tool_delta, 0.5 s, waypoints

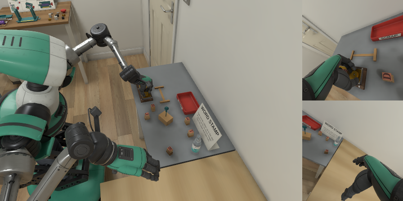R -54 539 242, 0 100 0, 100 0 10, 96, tips 15 -12 123, 21 106 124, 4 106 125, -13 107 122, -28 104 102. L -37 722 757, -1 100 1, -60 0 -80, 22, tips 16 -28 124, 23 -66 125, 6 -64 126, -10 -40 63, -21 -39 57. Camera 765, -1 72 69, 100 1 0

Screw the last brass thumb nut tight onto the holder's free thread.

R500500500 L498500502500500503481t501483495i499508498m500507497r500500499l501500500
